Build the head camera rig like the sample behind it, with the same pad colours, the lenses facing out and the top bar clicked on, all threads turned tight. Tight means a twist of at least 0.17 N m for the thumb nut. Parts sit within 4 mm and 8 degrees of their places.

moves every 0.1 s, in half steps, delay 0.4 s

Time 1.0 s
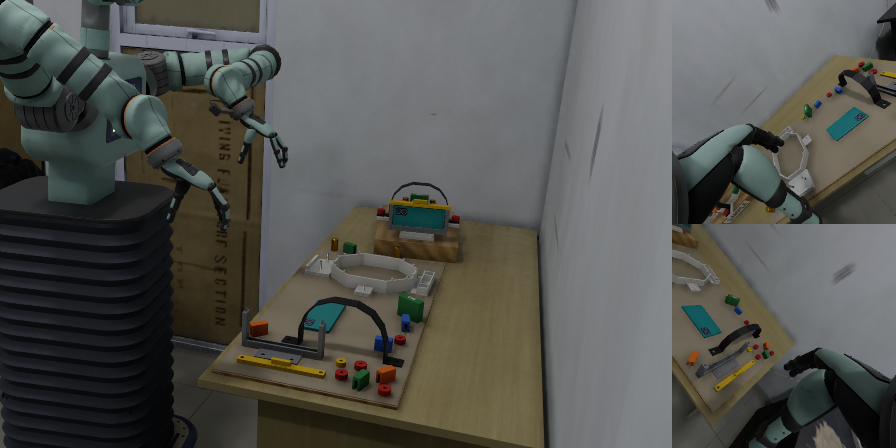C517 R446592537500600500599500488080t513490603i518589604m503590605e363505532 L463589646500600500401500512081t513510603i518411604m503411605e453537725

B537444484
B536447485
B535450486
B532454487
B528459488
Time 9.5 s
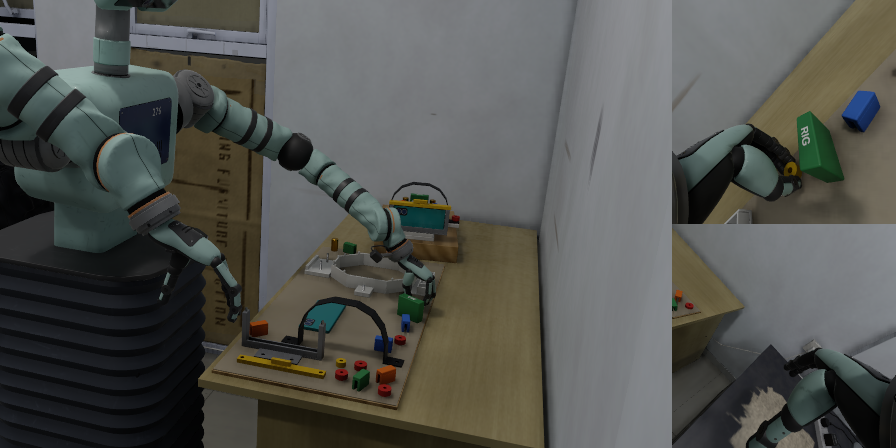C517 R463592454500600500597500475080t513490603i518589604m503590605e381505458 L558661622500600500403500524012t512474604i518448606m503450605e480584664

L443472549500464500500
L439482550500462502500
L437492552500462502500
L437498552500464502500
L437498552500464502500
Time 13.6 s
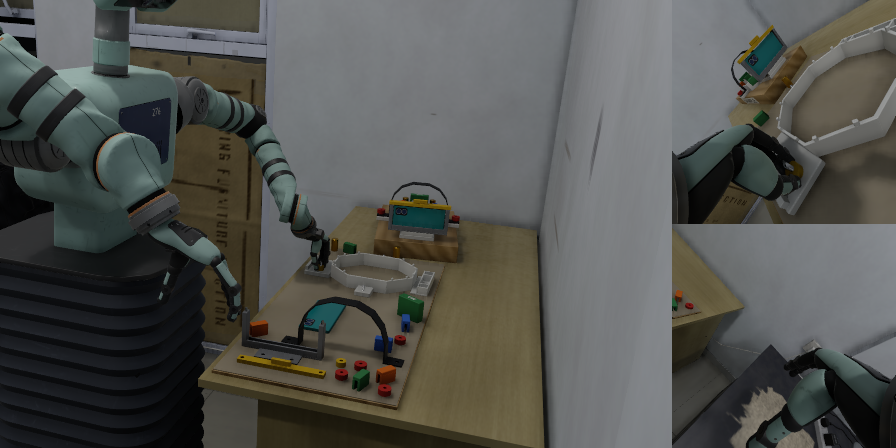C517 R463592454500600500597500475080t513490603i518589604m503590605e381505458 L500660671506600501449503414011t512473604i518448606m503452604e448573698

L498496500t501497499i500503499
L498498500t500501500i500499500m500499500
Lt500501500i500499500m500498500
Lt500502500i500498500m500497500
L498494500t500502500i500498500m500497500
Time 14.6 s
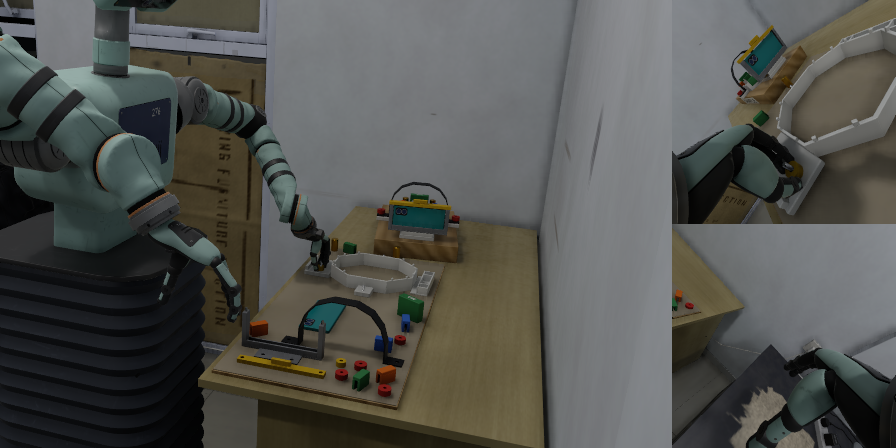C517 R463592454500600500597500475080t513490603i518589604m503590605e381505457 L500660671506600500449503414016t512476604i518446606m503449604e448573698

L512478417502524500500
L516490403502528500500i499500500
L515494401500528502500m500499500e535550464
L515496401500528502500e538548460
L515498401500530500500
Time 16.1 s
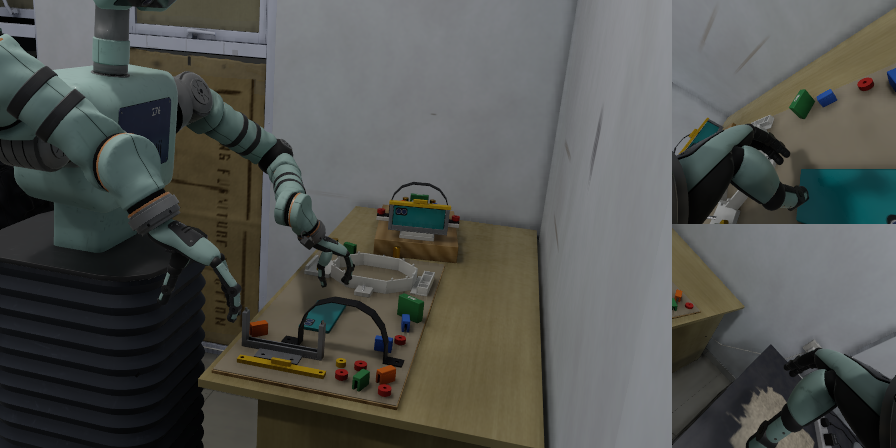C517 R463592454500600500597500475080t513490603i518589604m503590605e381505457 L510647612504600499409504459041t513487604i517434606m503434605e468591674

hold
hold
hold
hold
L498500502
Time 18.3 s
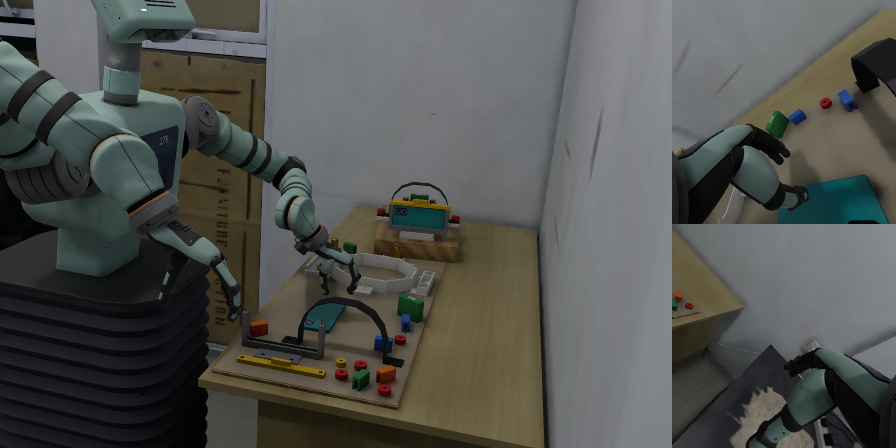C517 R463592454500600500597500475080t513490603i518589604m503590605e377511465 L511647601504600499403503477041t513487604i517434606m503434605e477601671

R498498500
hold
L500486498500502500500
L500466490500508500500
L502446473500514502500
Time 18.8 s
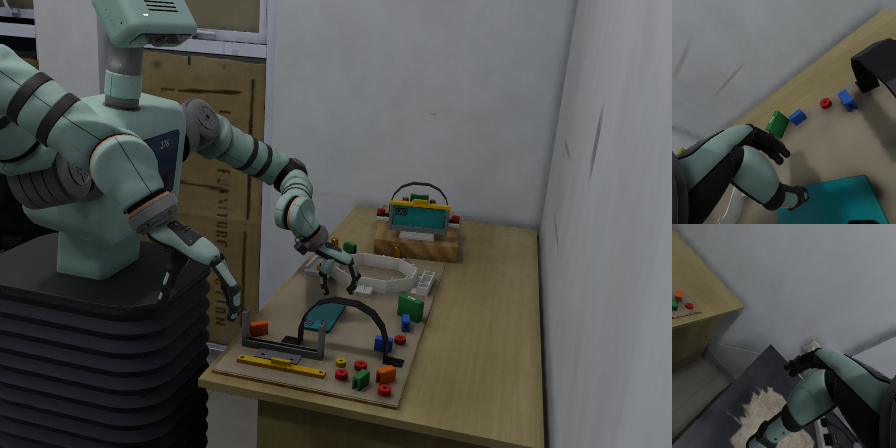C517 R463592454500600500597500475080t513490603i518589604m503590605e376512465 L511647601504600499403503477041t513487604i517434606m503434605e477601671

L507434454500520502500
L512440429502526500500
L515462409502528500500
L517480398500526502500
L516490392500526502500
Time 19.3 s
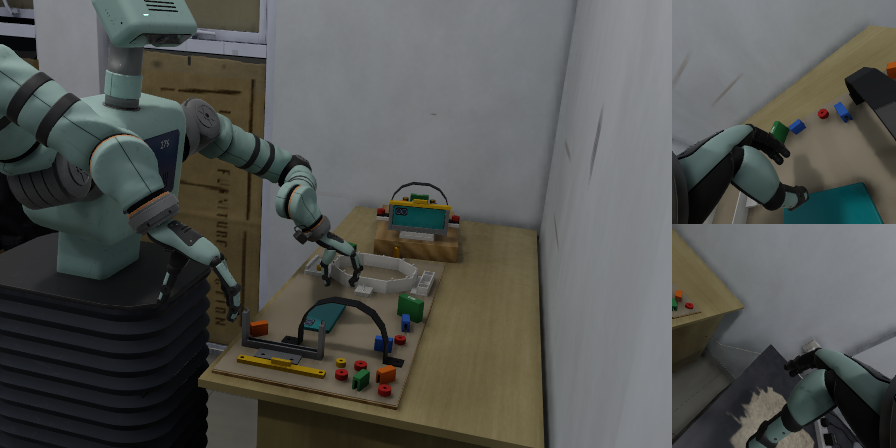C517 R463592454500600500597500475080t513490603i518589604m503590605e376512465 L512639597503600499401503484041t513487604i517434606m503434605e480599669

L516496392500528500500
L518498392498528500500
L517506394498526500500
L517522396498526500500
L515540409498528500500
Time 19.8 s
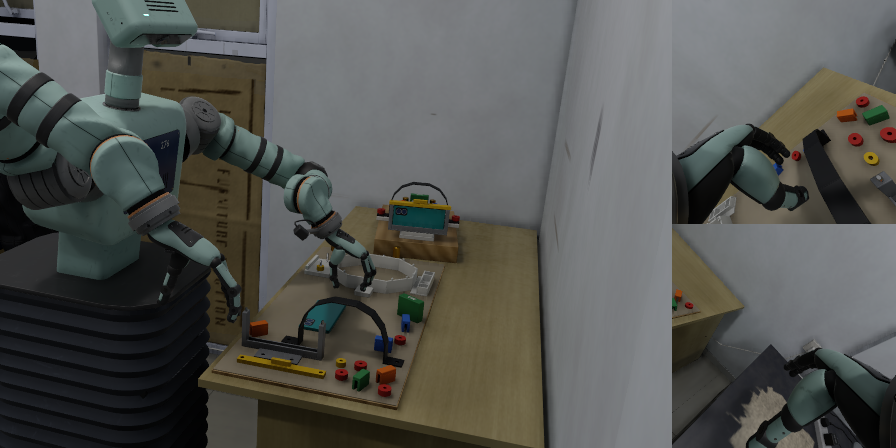C517 R463592454500600500597500475080t513490603i518589604m503590605e376512465 L516631573501600500400501507041t513487604i517434606m503434605e490598650

L511556428498528498500
L510560444498528498500
L508556458498526500500
L506548471498522500500e497506480
L504538483498516500500
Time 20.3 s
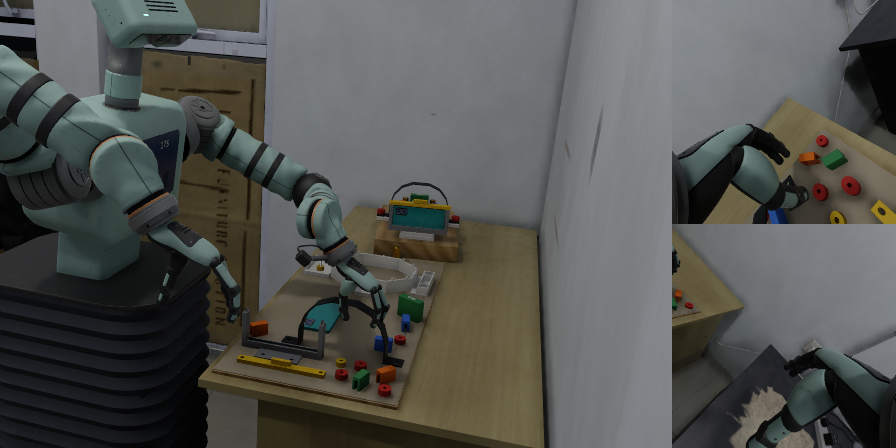C517 R463592454500600500597500475080t513490603i518589604m503590605e376512465 L521636545500600500405500532041t513487604i517434606m503434605e493599627

L501526494500510500500
hold
hold
hold
hold
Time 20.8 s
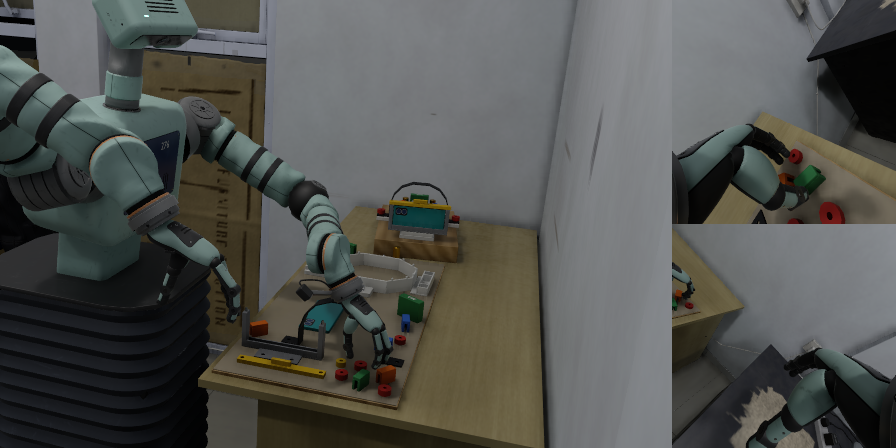C517 R463592454500600500597500475080t513490603i518589604m503590605e376512465 L523651533500600500415499553041t513487604i517434606m503434605e491602620

hold
L498512502498500500500t500495500i500505500m500505500
L499526504498502498500
L499530504i500506500m500505500
L499524504t500496500i500506500m500505500
L498516502t500496500i500506500m500505500
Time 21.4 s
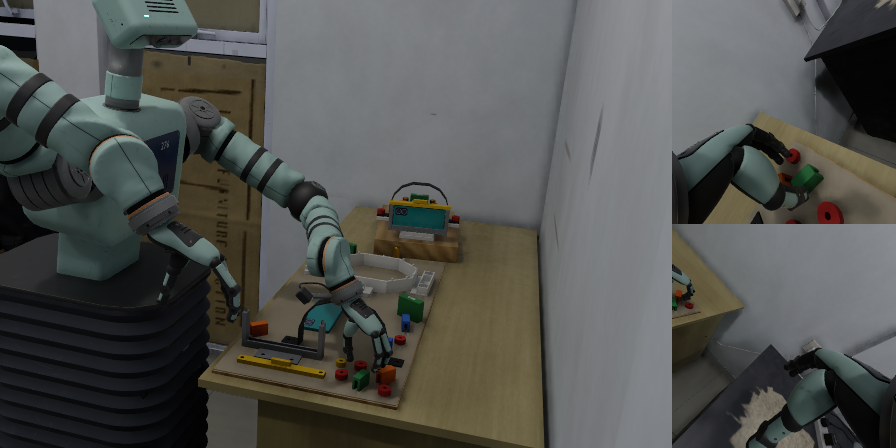C517 R463592454500600500597500475080t513490603i518589604m503590605e376512465 L523653533500600500416500554041t513487604i517434606m503434605e491602619

L498510502i500507500m500505500
Lt500496500i500507500m500505500
Lt500496500i500507500m500505500
Lt500496500i500507500m500505500
Lt500496500i500507499m500505500
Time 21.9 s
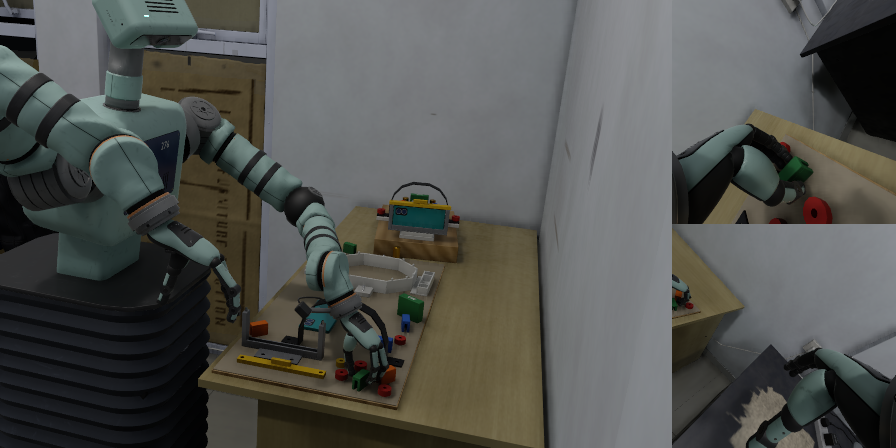C517 R463592454500600500597500475080t513490603i518589604m503590605e376512465 L523660533500600500416500554025t513481604i517443606m503442605e489605619

Lt500501500i500502499m500505500
Lm500506500
Lt500495499i500504499m500501499
Lt500489498i500507499m500500499
Lt501484496i500510497m501501498
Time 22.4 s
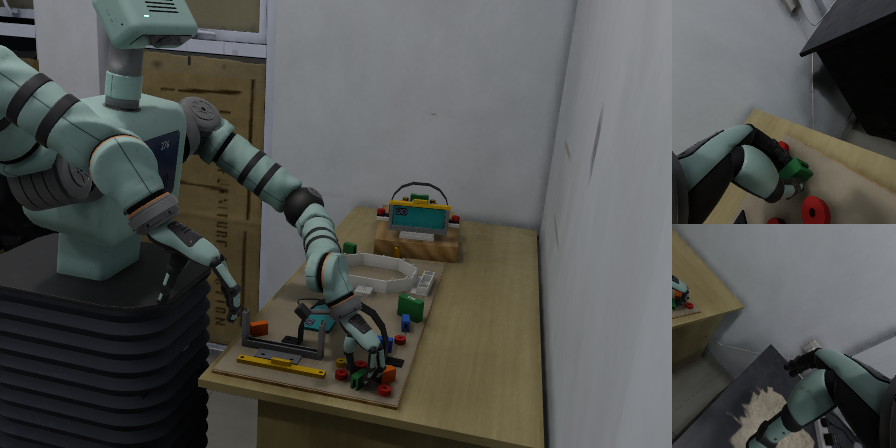C517 R463592454500600500597500475080t513490603i518589604m503590605e376512465 L523660533500600500416500554015t513478605i517451606m503449606e489606619

Lt501484495i499511496m501504498
L500494502t502484496m501506498
L501480504i499511496
L499462506500498500500m500505498
L502442514500496500500
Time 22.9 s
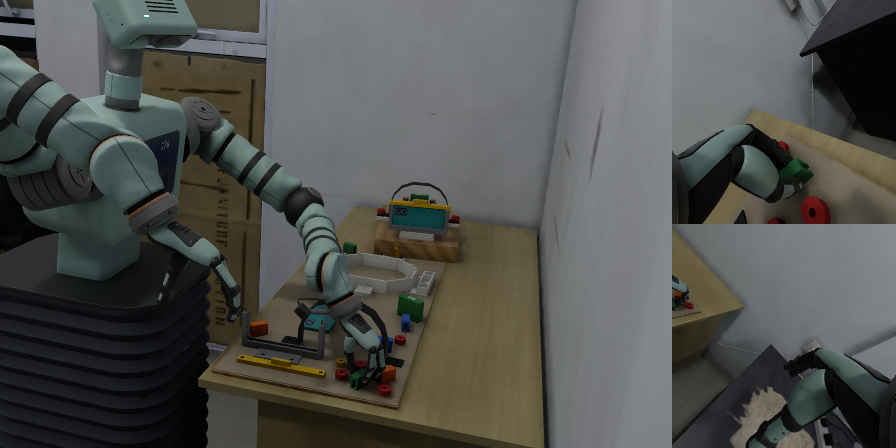C517 R463592454500600500597500475080t513490603i518589604m503590605e376512465 L523660533500600500416500554013t512477605i518452606m503450605e489606619

L503426520500494500500e521468519
L506412525500494500500
L509406535500496500500
L515418556500496500500
L520438580500494500500
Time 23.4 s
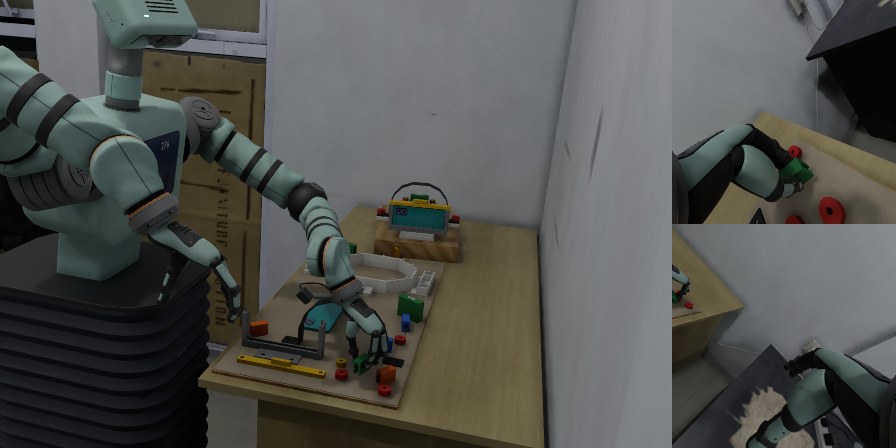C517 R463592454500600500597500475080t513490603i518589604m503590605e376512465 L524651535500600500415500553012t513476605i518452606m504451605e491603621

L526464595500494502500
L530486603500494502500
L530498607500494500500
L530500605500494500500
L528498605
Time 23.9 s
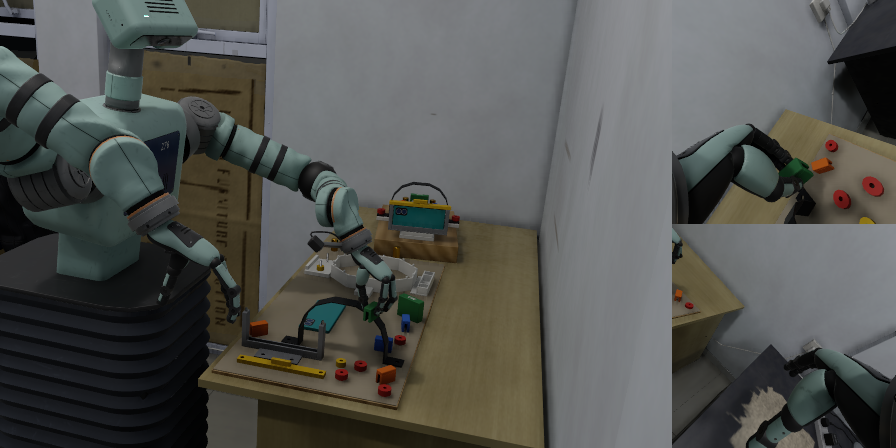C517 R463592454500600500597500475080t513490603i518589604m503590605e376512465 L527632547501600499413501549012t513476605i518452606m504451605e496594633

L528498605502496500500
L528498603502494500500
L530498603500494500500e470472567
L530498605500494500500
L530496605500494500500
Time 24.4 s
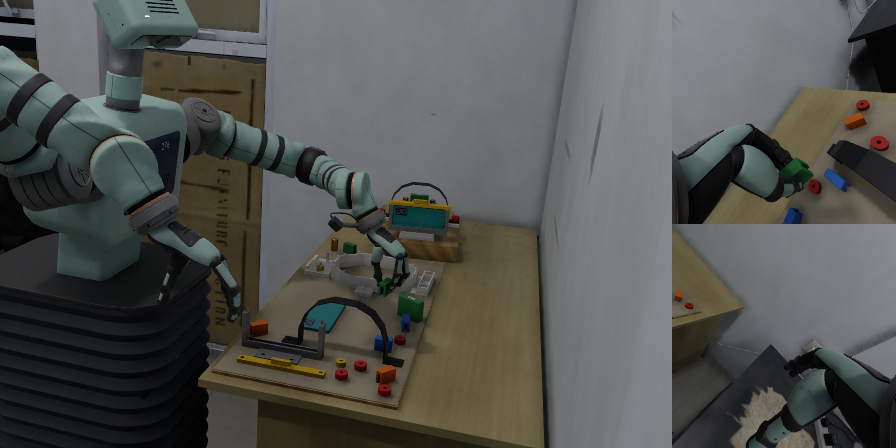C517 R463592454500600500597500475080t513490603i518589604m503590605e376512465 L536631578501600499410501544012t513476605i518452606m504451605e491591658

L528496603500494500500
L528498603502494500500
L528498603502494500500t503484495
L527496601500494500500
L527498601500494500500
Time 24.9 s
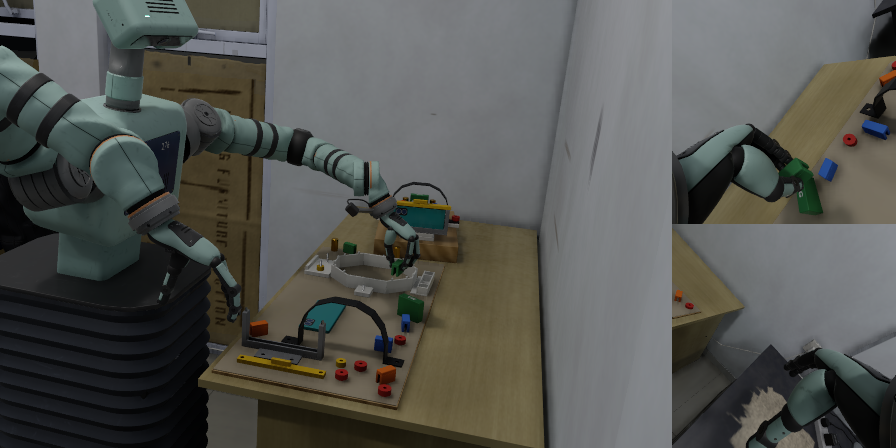C517 R463592454500600500597500475080t513490603i518589604m503590605e376512465 L544631604501600499408501540012t513476605i518452606m504451605e482583676

L530500603500494500500
L529508601500494500500
L526518595502494500500
L520536582502494500500
L516550564
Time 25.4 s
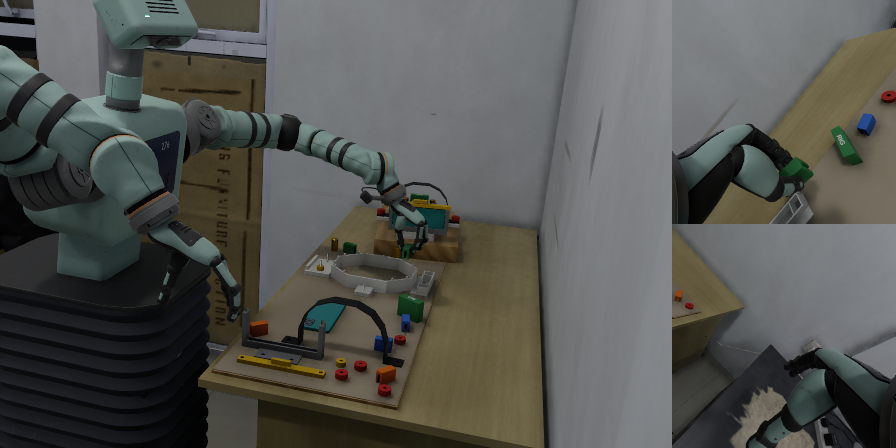C517 R463592454500600500597500475080t513490603i518589604m503590605e376512465 L552631632500600499406501535012t514476605i518452606m504451605e473577687

L511552549500496498500
L510546537500494498500
L505538521
L499528508
L498514502
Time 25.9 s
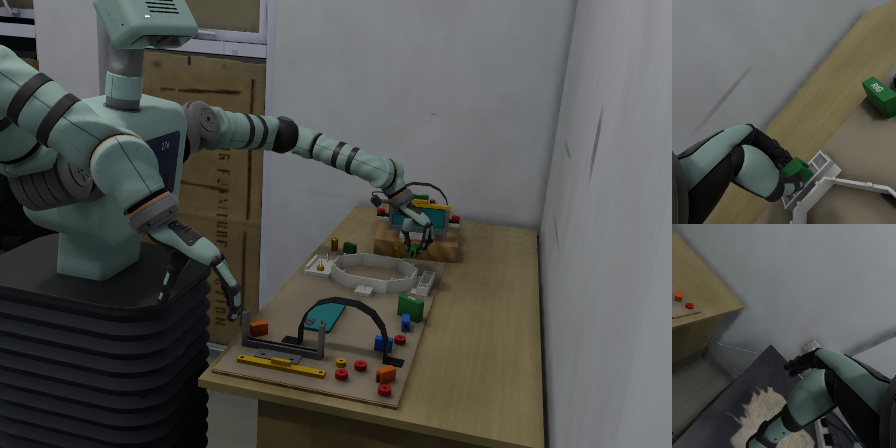C517 R463592454500600500597500475080t513490603i518589604m503590605e376512465 L559639656500600499405500531012t514476605i518452606m504451605e470579689

L498502500
hold
hold
hold
hold
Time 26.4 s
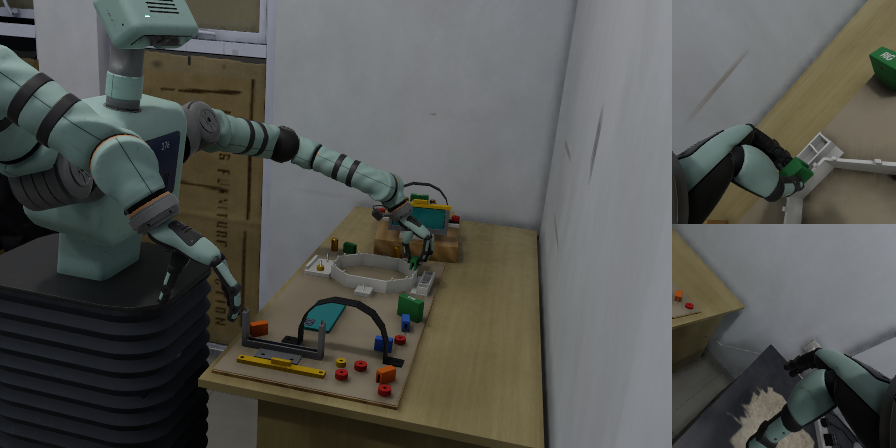C517 R463592454500600500597500475080t513490603i518589604m503590605e376512465 L561649662501600499404501528012t514476605i518452606m504451605e470585687

hold
L497494496
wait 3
L502498500496496501500
L506498499494494501500
L504500499496496501500
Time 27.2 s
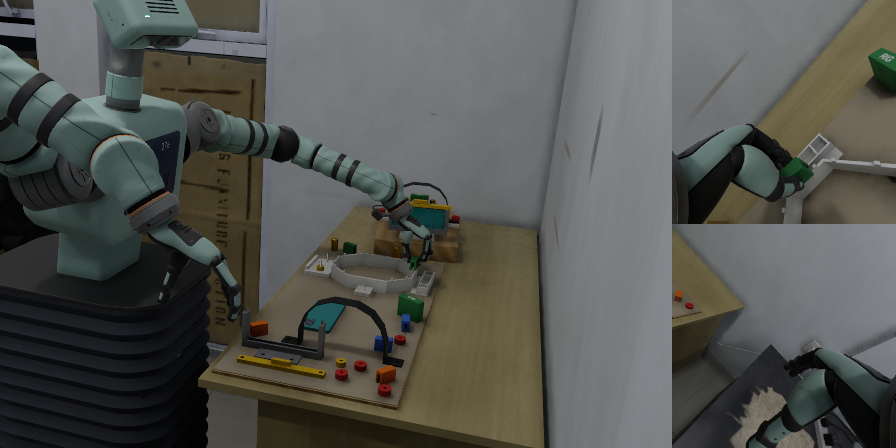C517 R463592454500600500597500475080t513490603i518589604m503590605e376512465 L561649661501600499404501528012t514476605i518452606m504451605e470584687

L500502500
L498502500
L496506501
L496514501
L498520500
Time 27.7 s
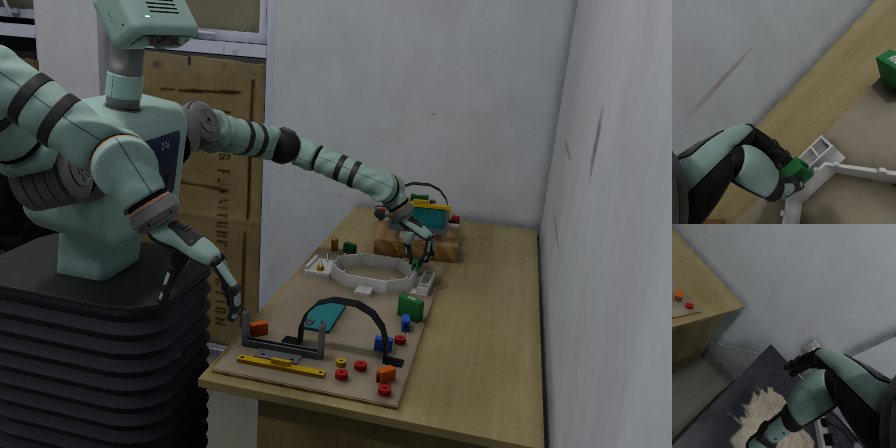C517 R463592454500600500597500475080t513490603i518589604m503590605e376512465 L562649661500600496403501525012t514476605i518452606m504451605e471585686

L498522498
L498520500t501485495i499512495m500504498
L498514500
L498508498
hold
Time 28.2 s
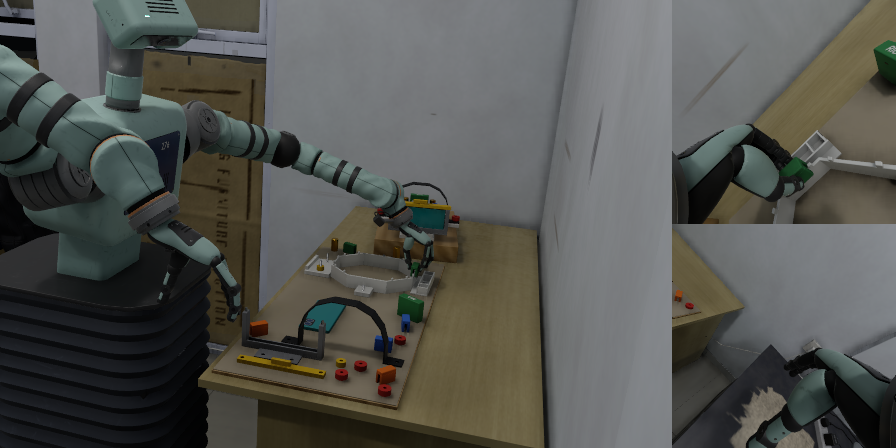C517 R463592454500600500597500475080t513490603i518589604m503590605e376512465 L562654661500600496403501525012t514476605i518452606m504451605e471587685

hold
L498498500
hold
hold
L498496500t501492498i500506498m500502499
Lt499500500i500501500m500501500
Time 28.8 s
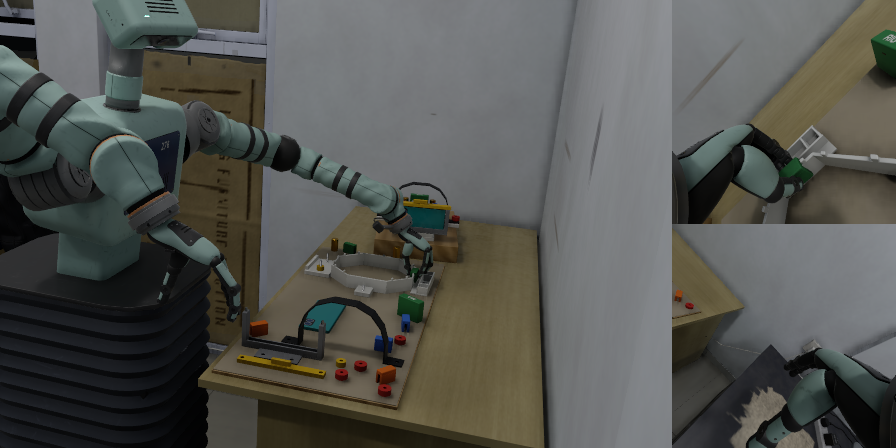C517 R463592454500600500597500475080t513490603i518589604m503590605e376512465 L561657661500600496403501525012t513476604i517452606m504451605e471590684

Lt500501500i500499500m500499500
L498498500t500501500i500498500m500498500
Lt500502500i500498500m500497500
L498492500t500502500i500497500m500497500
L497476496t500508500i500488499m500491500
L497460490500504500500t500512500i500484499m500486500
L494446473500512500500t500515500i500481499m500482500
L491442453502520500500t500517500i500482500m500481500
L487462425502524500500t500518499i500482500m500482500
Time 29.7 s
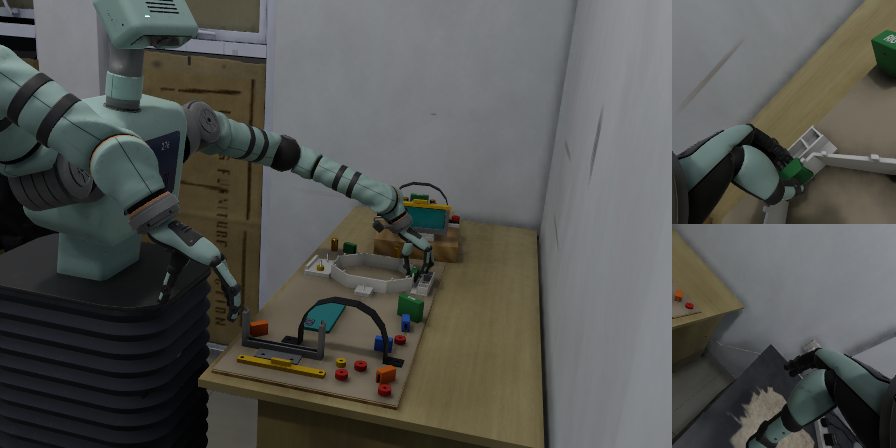C517 R463592454500600500597500475080t513490603i518589604m503590605e376512465 L561657661500600496403501525018t513480605i518449606m503448605e471590684

L483482401502524500500t500516498i500484499m500483499
L482494392502524500500i500489499m500489500
L481496390500524500500t500503500
L481496398500524500500m500498500
L482496406502524500500
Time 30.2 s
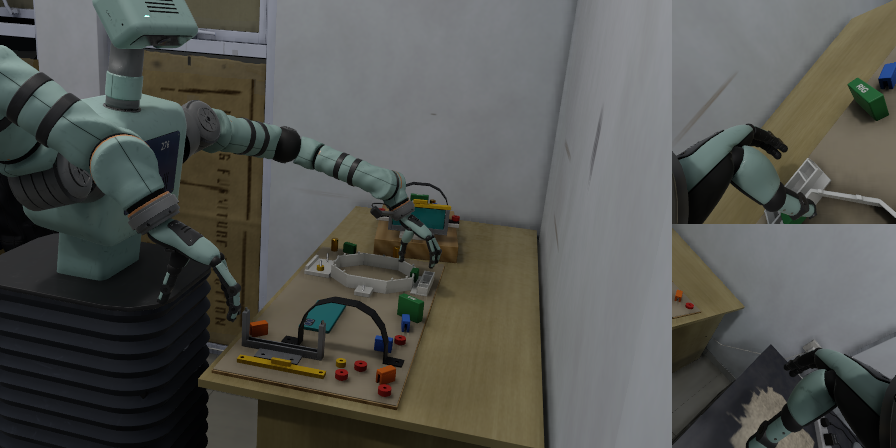C517 R463592454500600500597500475080t513490603i518589604m503590605e376512465 L559645648500600498408501540070t513503605i518420606m503421606e472584686

L486496419502522500500e526508468
L486498435500522500500
L492504457500518500500
L494510475500512500500t500501500
L496508488
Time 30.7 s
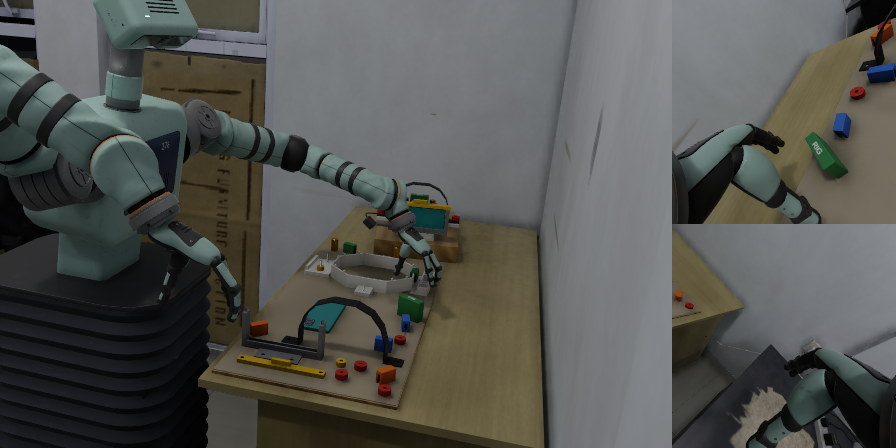C517 R463592454500600500597500475080t513490603i518589604m503590605e376512465 L555645620500600500420500559081t513508604i518412605m503413605e478588678

hold
hold
hold
hold
hold
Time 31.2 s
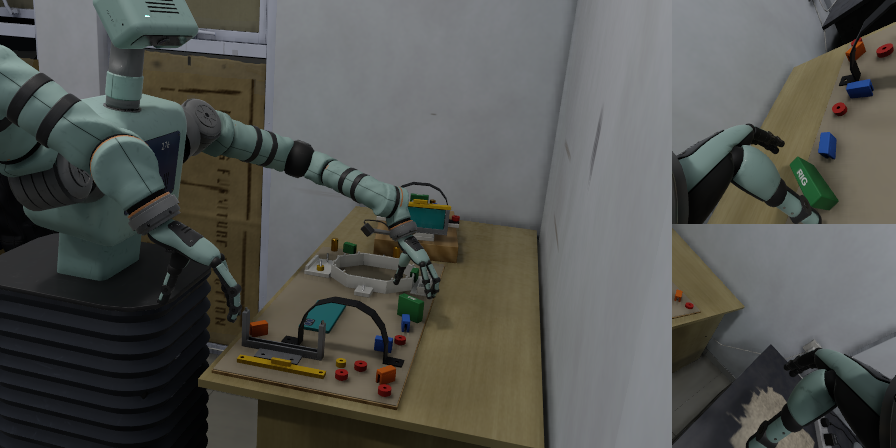C517 R463592454500600500597500475080t513490603i518589604m503590605e376512465 L554647611500600500427500568081t513509604i518412605m503413605e481590673

hold
hold
L498498502
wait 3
L498512500t500495501i500506501m500505500
L496528499500502500500
L496530501i500506500m500505500
L498524500t500497500i500504500m500505500
L498516500t500497500i500504500m500505500
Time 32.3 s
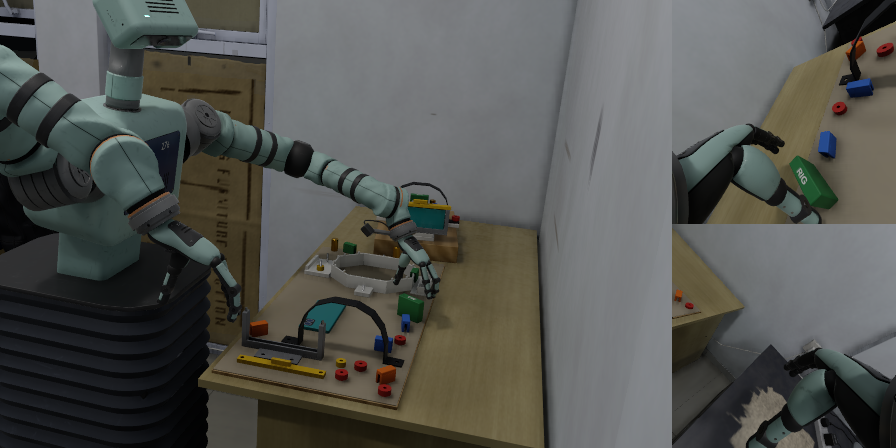C517 R463592454500600500597500475080t513490603i518589604m503590605e376512465 L554647611500600500427500568081t513509604i518412605m503413605e481590673

L498508500i500504500m500505500
L498502500t500498499i500504500m500505500
Lt500497500i500504500m500505500
Lt500496500i500504500m500505500
Lt500495500i500504500m500505500
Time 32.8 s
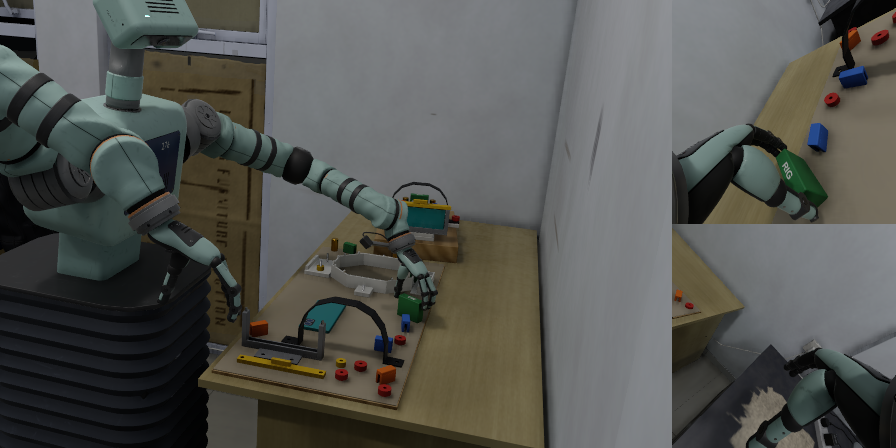C517 R463592454500600500597500475080t513490603i518589604m503590605e376512465 L553655611500600500427500569068t513502605i518422606m503421605e481594672

Li500504500m500505500
Lt500501500i500504500m500501500
Lt500496500i500501500
Lt500490501i500503500m500502500
Lt500484500i500506500m500504500
Li500508500m500505499
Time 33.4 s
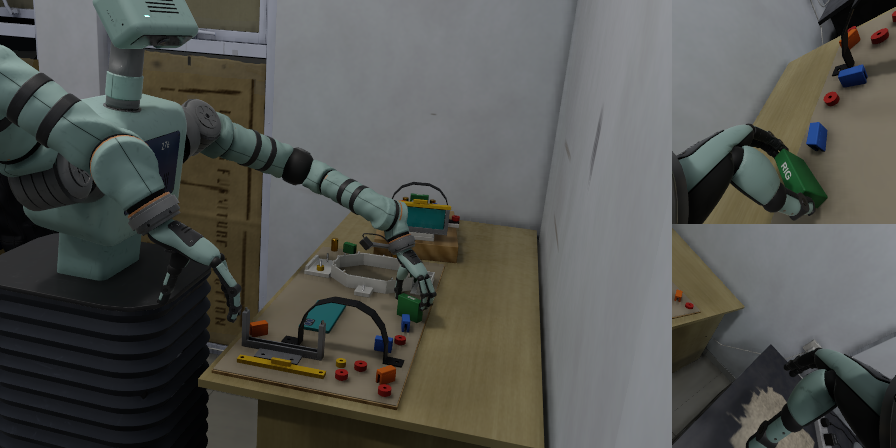C517 R463592454500600500597500475080t513490603i518589604m503590605e376512465 L554655611500600500427500569058t513498605i518428606m503428605e481595671

L498494500m500506499
L498480500
L498462500i500509499
L498454502
L499452504500498500500
L501460510500488500500
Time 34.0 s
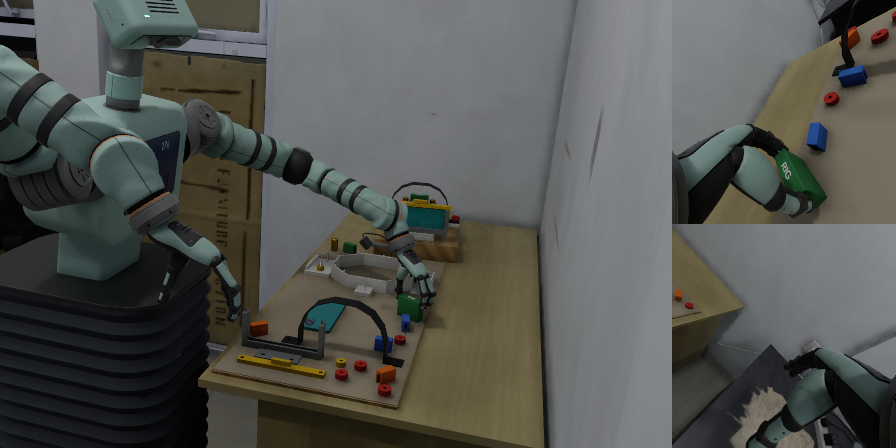C517 R463592454500600500597500475080t513490603i518589604m503590605e376512465 L553654611500600500427500569055t513496605i518428606m503428605e481595672

L504468516500476500500
L505478521500468500500
L506484527500464500500
L507490531500464500500
L507494531500464500500
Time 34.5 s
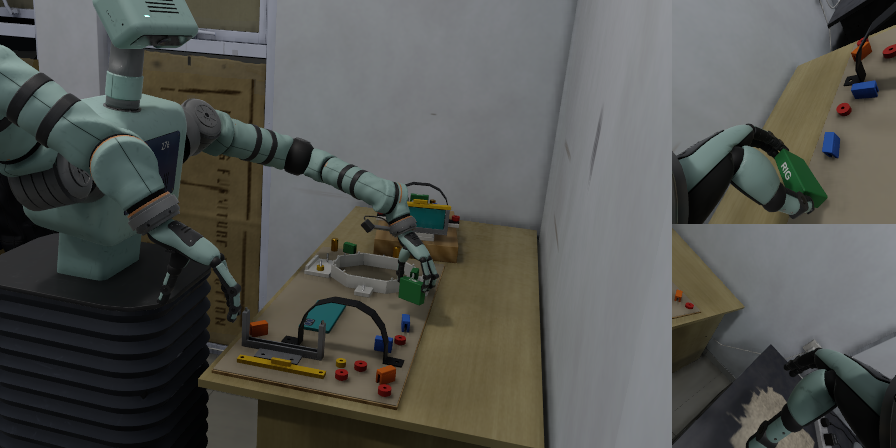C517 R463592454500600500597500475080t513490603i518589604m503590605e376512465 L554644613500600500423500564055t513496605i518429605m503428605e481589674

L507496531500462500500
L508498529500462500500
L508498529500464500500
L506496529502464498500
L507496531502462498500
